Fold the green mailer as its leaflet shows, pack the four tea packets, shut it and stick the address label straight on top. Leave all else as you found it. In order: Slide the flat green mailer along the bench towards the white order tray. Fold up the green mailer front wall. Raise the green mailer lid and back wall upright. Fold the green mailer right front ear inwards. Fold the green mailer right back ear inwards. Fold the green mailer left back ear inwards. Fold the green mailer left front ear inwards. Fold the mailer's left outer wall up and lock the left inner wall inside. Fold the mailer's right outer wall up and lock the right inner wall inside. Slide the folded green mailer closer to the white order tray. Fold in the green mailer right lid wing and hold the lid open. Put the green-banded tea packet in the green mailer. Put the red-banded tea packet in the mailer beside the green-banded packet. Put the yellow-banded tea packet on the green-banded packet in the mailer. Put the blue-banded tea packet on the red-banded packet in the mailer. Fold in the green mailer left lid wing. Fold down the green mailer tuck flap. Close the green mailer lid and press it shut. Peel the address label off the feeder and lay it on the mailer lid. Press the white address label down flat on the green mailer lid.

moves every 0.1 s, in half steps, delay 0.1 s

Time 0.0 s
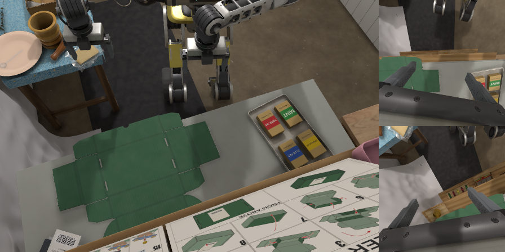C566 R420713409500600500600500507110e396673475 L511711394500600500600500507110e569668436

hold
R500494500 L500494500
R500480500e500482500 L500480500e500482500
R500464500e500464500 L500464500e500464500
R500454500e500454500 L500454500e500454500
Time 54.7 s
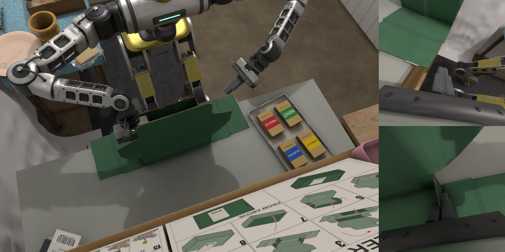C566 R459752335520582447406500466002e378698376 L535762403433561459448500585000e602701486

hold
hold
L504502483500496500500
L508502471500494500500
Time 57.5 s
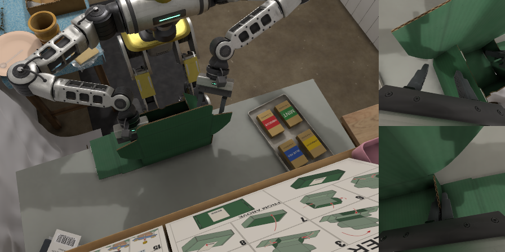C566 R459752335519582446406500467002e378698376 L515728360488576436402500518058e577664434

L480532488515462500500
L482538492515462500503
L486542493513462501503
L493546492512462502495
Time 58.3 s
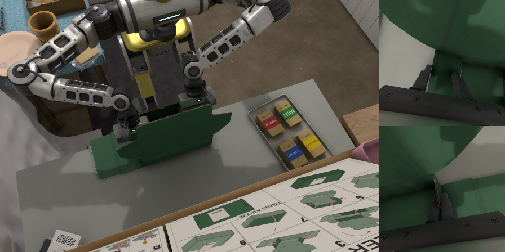C566 R459752335519582446406500467002e378698376 L511743357518586452407500464044e556666416

L523548498
L521530505503502501487
L521512505
L511504500500498500484
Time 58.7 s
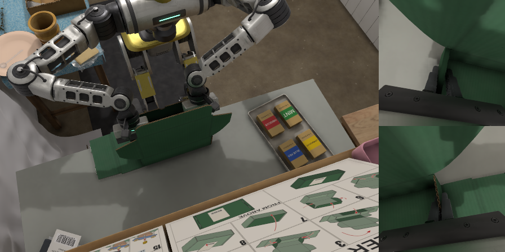C566 R459752335519582446406500467002e378698376 L514749357518586453406500465016e559668416

L506496500
L506494498
hold
L505496496
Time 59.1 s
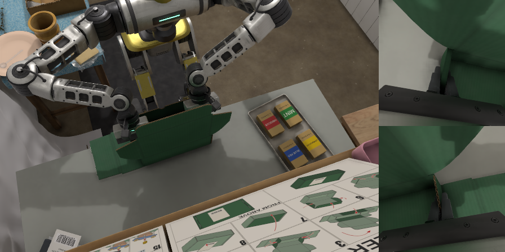C566 R459752335520582446406501467002e378698376 L515749357518586453407500464009e559668416

hold
hold
L503502497501500502509
L500508496
L500516496
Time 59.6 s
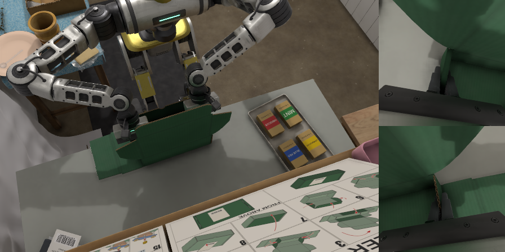C566 R459752335519582446406500467002e378698376 L515749357518586453407500464009e559668416

L500522496
L500530496502500499509
L500534496
L500536496
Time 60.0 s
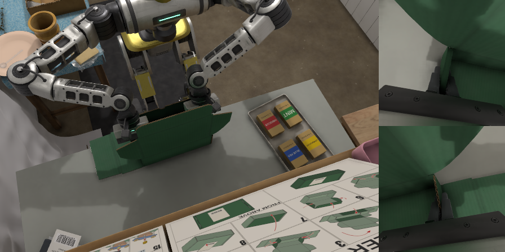C566 R459752335519582446406500467002e378698376 L515751357517587454407500465010e559670415

L500542496
L500546496
L502552493
hold
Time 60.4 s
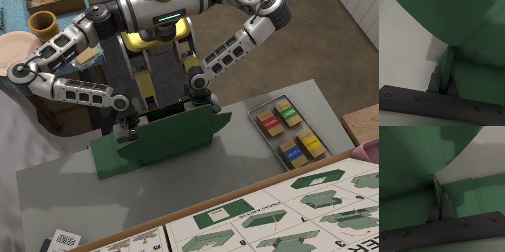C566 R459752335519582446406500467002e378698376 L515753358516588456406500465010e560671415

R500506494502500499500 L500504494502500499500
hold
R500506496497500499500 L501504491
hold
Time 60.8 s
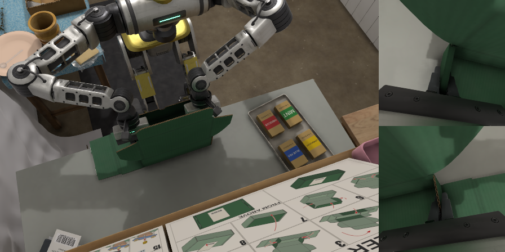C566 R459752334519583448406500467002e378698376 L515753357515590459406500465010e560671415

hold
L501508497495500498500
L504510488490500495500
L507512480486502493500
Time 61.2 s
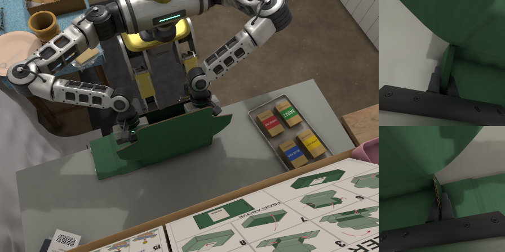C566 R459752334518583447406500467002e378698376 L515752357516589457406499465010e560671415

L507524480487502494500
L506536487
L507548491
L507558491
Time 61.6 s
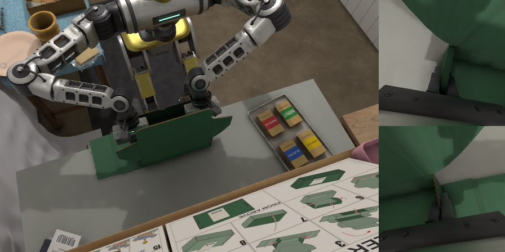C566 R458752334518583447405500468002e378698376 L515752356516588455406499466010e560671415

L507564491
L508568488
R502504495500500500500 L502504495500500500500
L503504497503498501509
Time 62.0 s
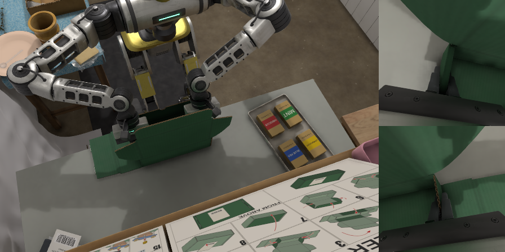C566 R458752335517583447405500469002e379698376 L514753356515589457406500467010e560673414

R500504496500500500500
L501506497495500498500
hold
R500504500500500500520 L499506498497500499490
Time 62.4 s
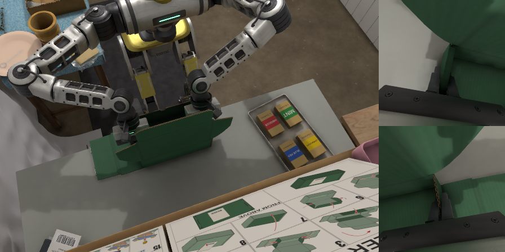C566 R459752334517583448405500469002e379698376 L515753355515589458406499466010e560672415

L499508498
L499510498
R500500500
R498484505499496498500
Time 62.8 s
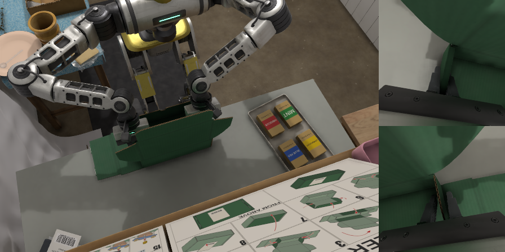C566 R459752334517584448405500468022e379698375 L515753355515589458406500466009e560672415

R494456517497488497500
R489434526496480495500
R486424531498476494500
R483432528498474494497 L500512500
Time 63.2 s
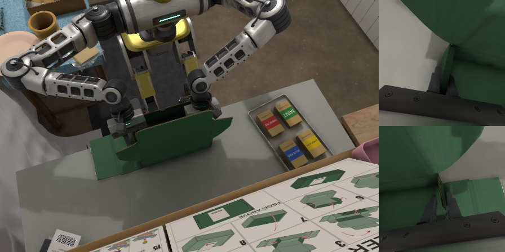C566 R457742338525582449409502459022e374697380 L515753355515589458406500466009e560672415

R476454520496472495500 L498512505
R468476512495468493496 L497512510497498499500
R462492507496464491500 L495512515
R458504504496462491496 L497516514497498499500
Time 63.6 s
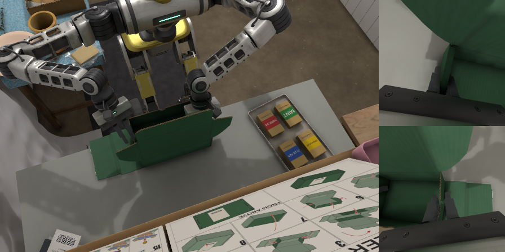C566 R450732342542579455422505437015e361699395 L514753356515589458406500465009e560672415

R455510501495462493500 L498522507
R455512501495462493497 L500528506
R455512501494462491500
R455512501494462491494
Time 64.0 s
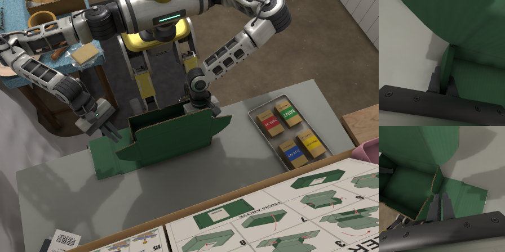C566 R442734343556575464440506420006e356702406 L514753357515589458406500465009e560672415

R456514502494462491500
R455518507493460492500
R453524516493460492500e496516527
R449536529495462493500
